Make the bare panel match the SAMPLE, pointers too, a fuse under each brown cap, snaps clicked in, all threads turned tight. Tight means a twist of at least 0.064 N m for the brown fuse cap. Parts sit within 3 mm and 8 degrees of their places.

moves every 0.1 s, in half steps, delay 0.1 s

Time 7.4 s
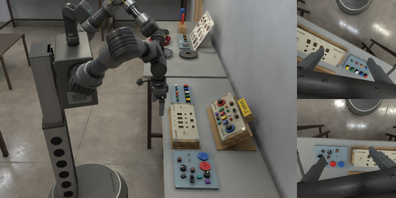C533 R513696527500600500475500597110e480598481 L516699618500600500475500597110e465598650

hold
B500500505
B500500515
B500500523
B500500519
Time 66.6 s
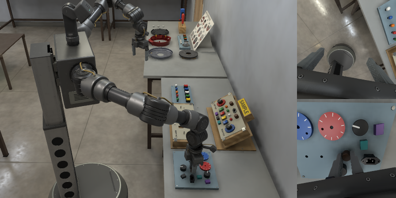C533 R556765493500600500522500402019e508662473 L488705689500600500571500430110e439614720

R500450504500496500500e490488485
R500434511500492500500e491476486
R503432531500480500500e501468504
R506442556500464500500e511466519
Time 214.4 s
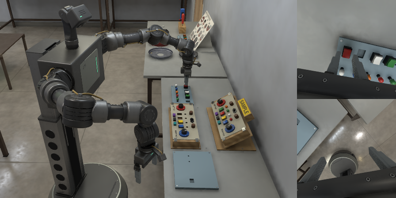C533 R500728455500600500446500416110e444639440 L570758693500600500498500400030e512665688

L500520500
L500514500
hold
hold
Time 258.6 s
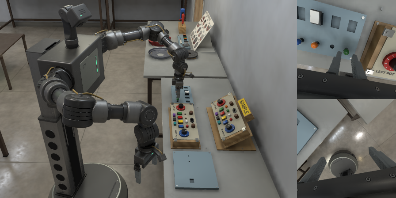C533 R500728455500600500446500416110e444638440 L551756648500600500498500400026e513658686

hold
hold
L500504500
L500512500
L498522501
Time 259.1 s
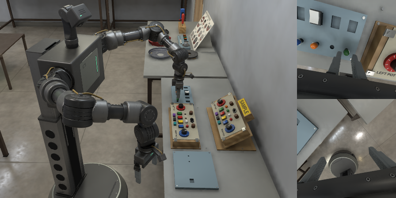C533 R500728455500600500446500416110e444638440 L551757648500600500498500400026e513659686

L497528499
L499524498
L500516500
L500508500
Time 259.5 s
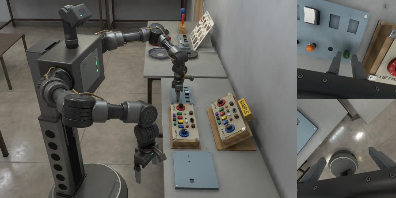C533 R500728455500600500446500416110e444638440 L551761648500600500498500400026e513662685

hold
hold
L500500500500500500474
hold
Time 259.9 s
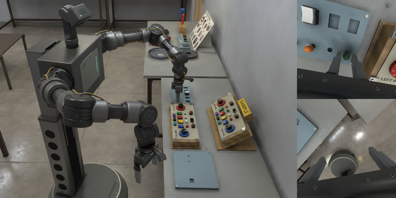C533 R500728455500600500446500416110e444638440 L551762648500600500498500400026e513663685

hold
hold
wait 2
L500488500
L500474500
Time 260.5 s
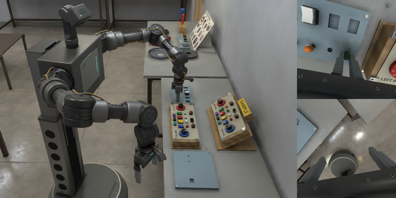C533 R500728455500600500446500416110e444638440 L551762648500600500498500400014e513663685

L499448498
L499430496
L502422478
L506430457
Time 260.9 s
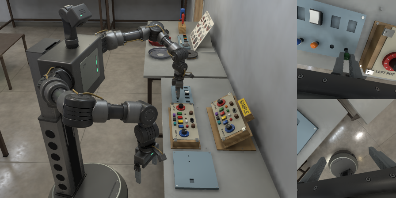C533 R500728455500600500446500416110e444638440 L551754648500600500498500400014e512658687

L509452426
L513474402
L516490377e537492397
L517496361
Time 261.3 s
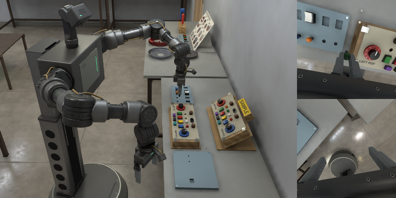C533 R500728456500600500446500416110e444638440 L553743635500600500498500400014e516652678

L517500355
L516500358
L516502375
L514504393
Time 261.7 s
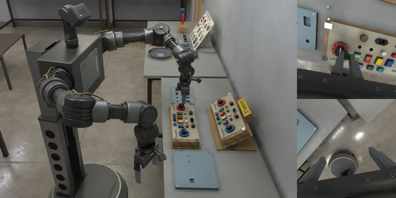C533 R500728455500600500446500416110e444638440 L556743607499600500498500400014e522653653

L508518424
L505530451
L504534477
L501528491
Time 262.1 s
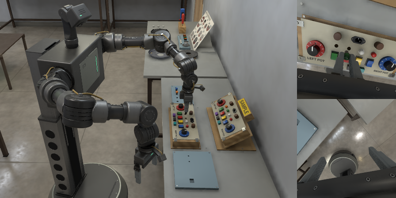C533 R500728455500600500446500416110e444638440 L558746590500600500498500400014e522656636

L500514500
hold
hold
L500500500
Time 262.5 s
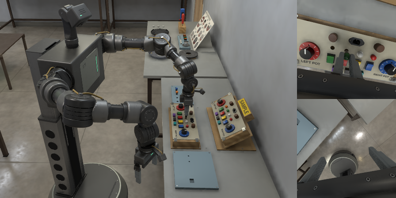C533 R500728455500600500446500416110e444638440 L558750589500600500498500400014e522659634

hold
L500502500
L500504500
L500508500
L500508500
L498508501
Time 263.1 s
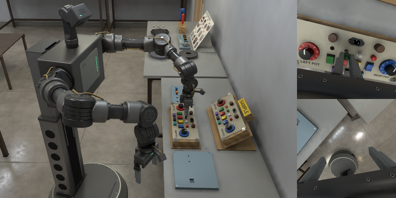C533 R500728455500600500446500416110e444638440 L558750589500600500498500400014e522660634

L500508500
L500510500
L500510500
L500512500
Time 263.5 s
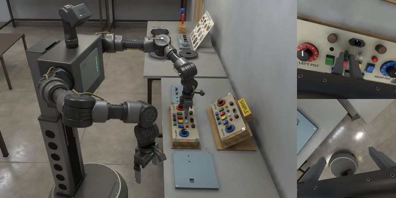C533 R500728455500600500446500416110e444638440 L558752589500600500498500400014e522661633

L500512500
L500512500
L500512500
L500512500
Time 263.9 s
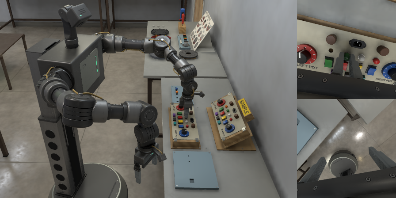C533 R500728455500600500446500416110e444638440 L558755589500600500498500400014e522662633

L500510500
hold
hold
hold
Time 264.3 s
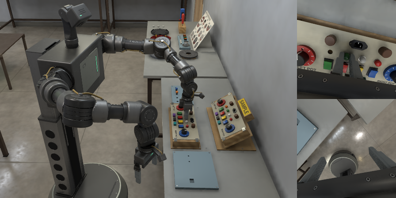C533 R500728455500600500446500416110e444638440 L558757589500600500498500400014e522664633

L500508500
L500514500
L500520500
L500524500
L500524500
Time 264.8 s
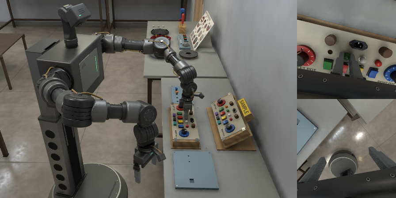C533 R499728455500600500446500416110e444638440 L558757589500600500498500400014e522664633

hold
L500520500
L500514500
L500506500
L500498500
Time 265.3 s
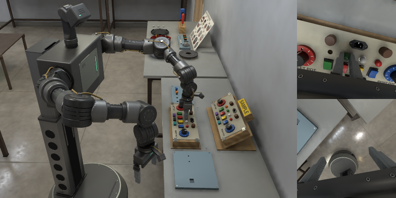C533 R500728455500600500446500416110e444638440 L558757589500600500498500400014e522664633

L500496500
hold
hold
L498498501
hold
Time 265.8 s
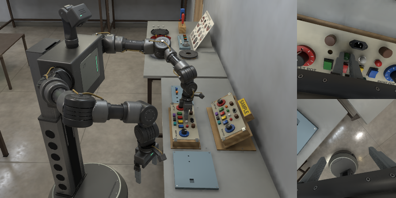C533 R500728455500600500446500416110e444638440 L558757589500600500498500400014e522664633

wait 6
L498498501500500500510
L498498501500500500509
hold
hold
L500500500
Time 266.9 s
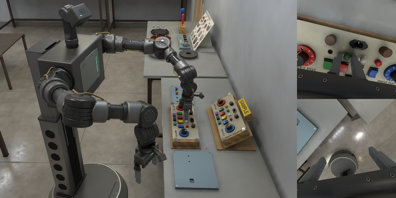C533 R500728455500600500446500416110e444638440 L558757589500600499498499400023e522664633

L502494499
L502480499
L500466504
L499460515502500499503
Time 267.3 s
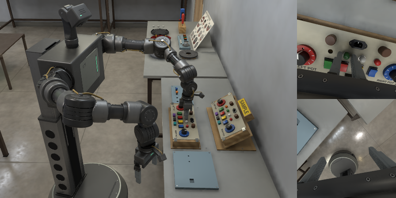C533 R500728455500600500446500416110e444638440 L558755589500600499498499400023e522663633

L496468536
L494482560500500500500
L492496593
L491500619
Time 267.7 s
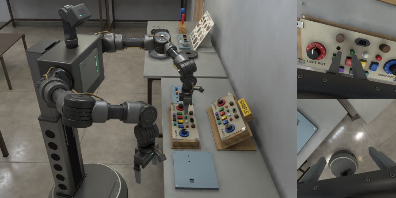C533 R500728455500600500446500416110e444638440 L557749595500600500498500400026e522658641

L489500636
L488500645
L488500645
L486500648e462488616
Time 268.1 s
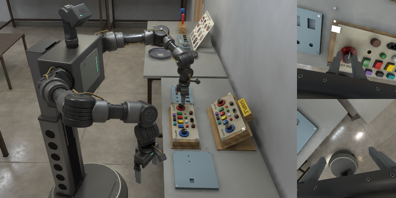C533 R500728455500600500446500416110e444638440 L556749621500600500498500400026e520657665

L486500648
L488500647
L488502635
L489504615
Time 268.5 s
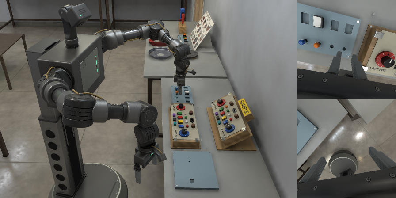C533 R500728455500600500446500416110e444638440 L553749650500600500498500400026e512656688

L492514588
L496528559
L497534533
L499532513
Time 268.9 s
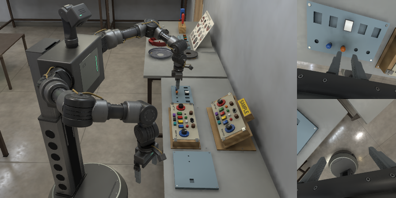C533 R500728456500600500446500416110e444638440 L552752669500600500498500400026e505657699

L500520504
L500508500
hold
hold
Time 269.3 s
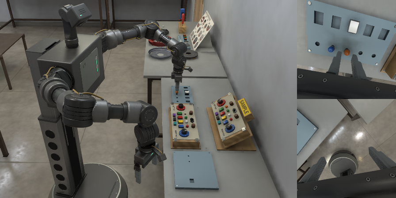C533 R500728455500600500446500416110e444638440 L552756671500600500498500400026e505660699

hold
L500506500
L500512500
L499522498
L499526498
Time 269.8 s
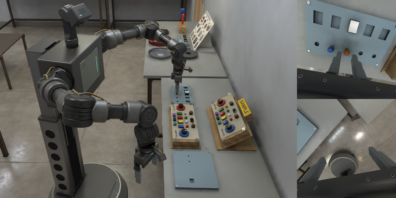C533 R500728455500600500446500416110e444638440 L552757671500600500498500400026e505660699

L500524500
L500518500
hold
hold
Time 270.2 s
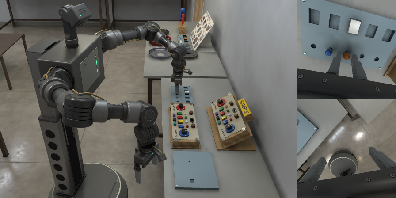C533 R500728455500600500446500416110e444638440 L552762671500600500498500400026e506663698

L500500500
L500500500500500500474
hold
hold
hold
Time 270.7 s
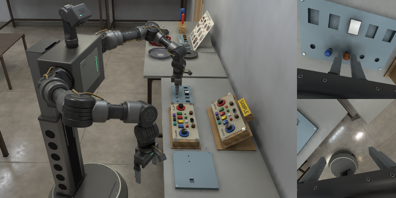C533 R500728455500600500446500416110e444638440 L552763671500600500498500400015e506663698

hold
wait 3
L500488500
L500474500
L499450498e495466508
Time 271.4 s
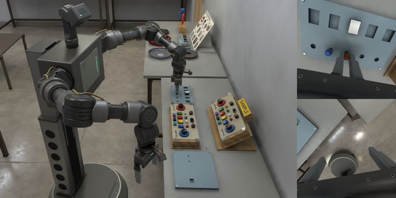C533 R500728455500600500446500416110e444638440 L552761670500600500498500400014e506663698

L500430496
L501424480
L503430461
L507450431
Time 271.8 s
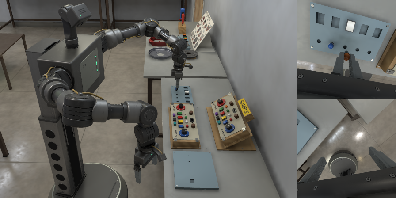C533 R500728455500600500446500416110e444638440 L552748668501600500498500400014e505656699

L510472407
L513490380
L514498365
L514498358e548496393
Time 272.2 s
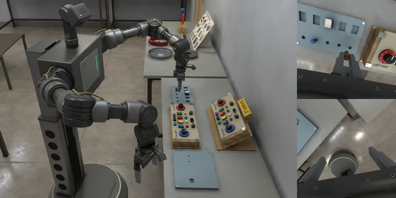C533 R500728455500600500446500416110e444638440 L554743649500600500498500400014e511653689

L513500357
L513498357e537496380
L514500360e528488374
L512502378
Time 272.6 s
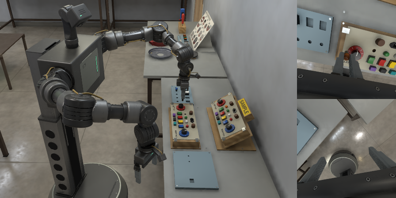C533 R500728455500600500446500416110e444638440 L556743620500600500498500400014e519652667

L509506398
L507518427
L504530454
L502532478
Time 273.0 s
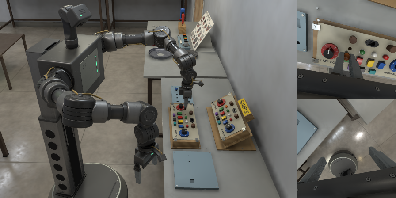C533 R500728455500600500446500416110e444638440 L558745602500600500498500400014e522653647

L502526493
L502514499
hold
L498500501
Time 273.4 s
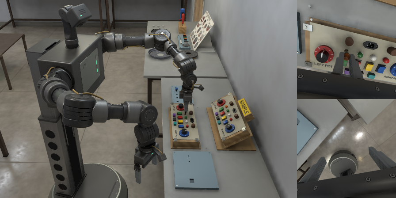C533 R500728455500600500446500416110e444638440 L558750600500600500498500400014e522657643

hold
hold
L500502500
L500504500
L500508500
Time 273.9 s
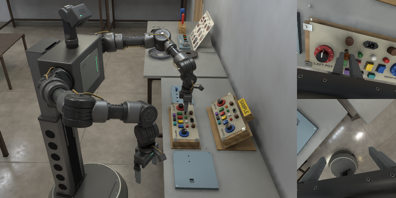C533 R500728455500600500446500416110e444638440 L558750600500600500498500400014e522657644

L500508500
L501508502
L501508502
L498510501
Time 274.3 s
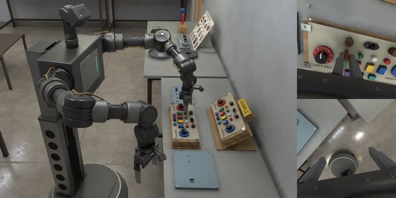C533 R500728455500600500446500416110e444638440 L558751600500600500498500400014e522658643

L498510501
L500512500
L500512500
L500512500
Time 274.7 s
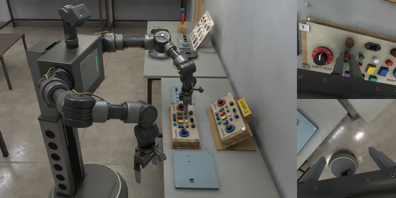C533 R500728455500600500446500416110e444638440 L558754600500600500498500400014e522659643

L500512500
L500512500
L500508500
L500504500
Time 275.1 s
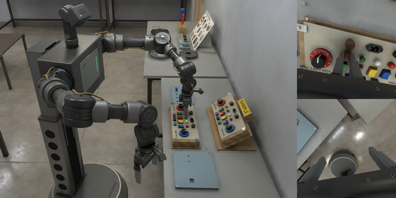C533 R500728455500600500446500416110e444638440 L558756600500600500498500400014e522661643

hold
hold
hold
L500508500
L500514500
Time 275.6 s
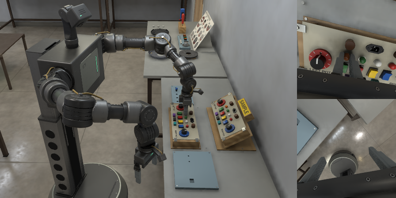C533 R500728455500600500446500416110e444638440 L558757600500600500498500400014e522661642

L498520501
L498524501
L500524500
L500524500
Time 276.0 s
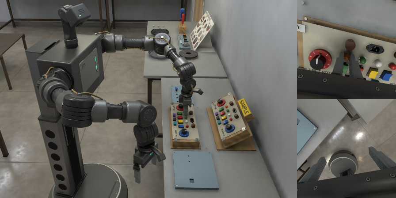C533 R500728455500600500446500416110e444638440 L558757600501600500498500400014e522662642

L500520500
L500514500
L500506500
L500498500
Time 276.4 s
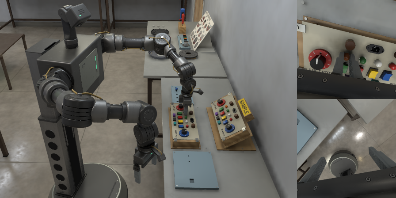C533 R500728455500600500446500416110e444638440 L558757600500600500498500400014e522662642

L500496500
hold
hold
L500496500500500500510
L500496500500500500509
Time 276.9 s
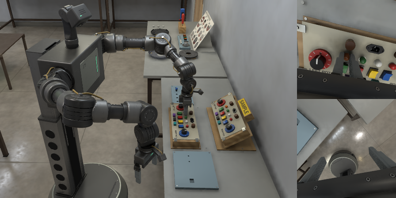C533 R500728455500600500446500416110e444638440 L558757600500600500498500400014e523662643

hold
hold
L498494501
L500484500
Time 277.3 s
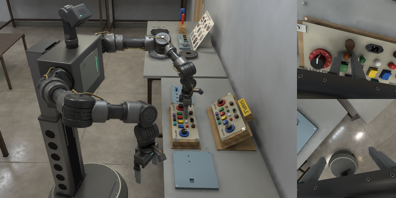C533 R500728455500600500446500416110e444638440 L558756600500600500498500400023e523661643

L500464500500500500540
L499442503500500500540
L499422513500500500540
L498410529500500500540
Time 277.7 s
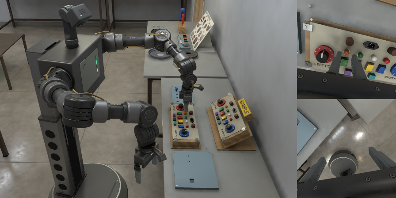C533 R500728455500600500446500416110e444638440 L558748600500600500498500400033e522657644

L495410555500500500540e489432555
L493420579500500500540e482428573
L492438605500500500540e477438587
L489462621501500502526e472460598
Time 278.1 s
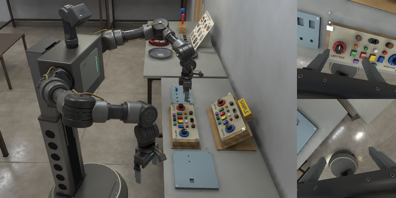C533 R500728455500600500446500416110e444638440 L558731612501600500498500400091e520644655

L491482621e471480596
L492494605
L494500577
L495500551
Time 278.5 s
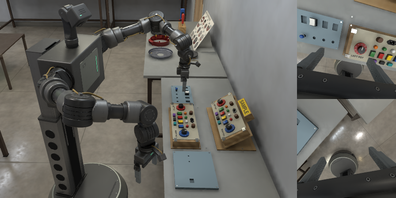C533 R500728456500600500446500416110e444638440 L556728634500600500498500400109e515639673

L497500527
hold
L501500502
hold
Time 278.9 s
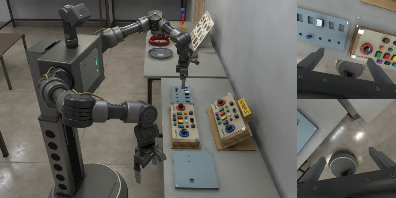C533 R500728455500600500446500416110e444638440 L555728639500600500498500400109e513639679

hold
hold
hold
hold
